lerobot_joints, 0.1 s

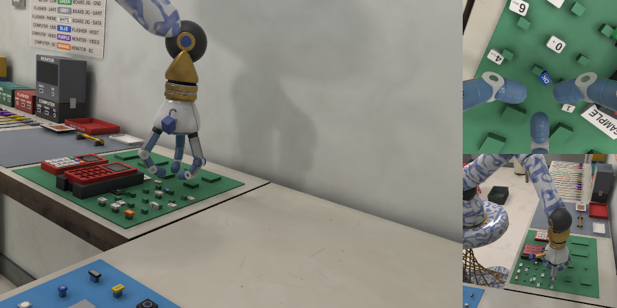R joints 4 45 -40 93 33 55 -142, 488 -261 886, -1 0 -100, 6 100 0, 27, tips 0 -22 132, 18 11 132, -19 11 132. Torso joints 520. Base. Camera -83 -678 1122, 86 45 -24, 49 -86 13
{"j1.pos": 3.5, "j2.pos": 44.7, "j3.pos": -40.1, "j4.pos": 93.4, "j5.pos": 33.3, "j6.pos": 54.7, "j7.pos": -141.8, "grip.pos": 19, "thumb_x.pos": 0.0, "thumb_y.pos": -21.6, "thumb_z.pos": 132.3, "index_x.pos": 18.4, "index_y.pos": 10.6, "index_z.pos": 132.3, "middle_x.pos": -18.5, "middle_y.pos": 10.6, "middle_z.pos": 132.2, "t1.pos": 520.1, "forward.pos": 0.0, "left.pos": 0.0, "turn_left.pos": 0.0}

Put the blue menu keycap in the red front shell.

{"j1.pos": 3.8, "j2.pos": 45.2, "j3.pos": -39.7, "j4.pos": 93.7, "j5.pos": 33.6, "j6.pos": 53.8, "j7.pos": -142.0, "grip.pos": 19, "thumb_x.pos": 0.0, "thumb_y.pos": -21.5, "thumb_z.pos": 132.3, "index_x.pos": 19.1, "index_y.pos": 10.8, "index_z.pos": 132.2, "middle_x.pos": -18.8, "middle_y.pos": 10.7, "middle_z.pos": 132.3, "t1.pos": 520.0, "forward.pos": 0.0, "left.pos": 0.1, "turn_left.pos": 0.0}
